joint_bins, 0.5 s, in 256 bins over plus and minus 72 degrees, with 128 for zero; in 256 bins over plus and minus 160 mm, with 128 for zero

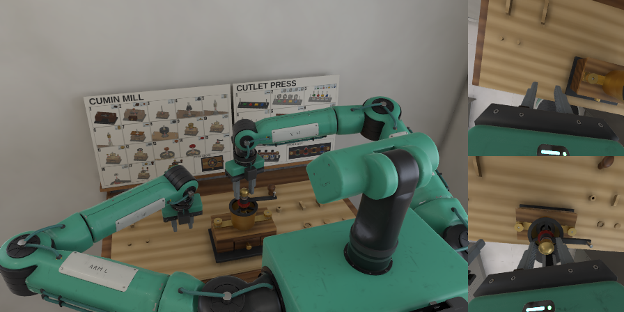R joints 110 8 -102 90 -70 81 65, 546 70 221, 0 0 -100, 22 -98 0, 42. L joints 97 62 -94 126 -100 83 65, 510 274 164, 25 1 -97, 1 -100 0, 35. Torso joints 647. Camera -290 343 932, 80 -23 -55, -27 -96 0

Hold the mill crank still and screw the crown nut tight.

132 132 131 133 125 128 121 96 133 117 133 123 139 139 147 82 128
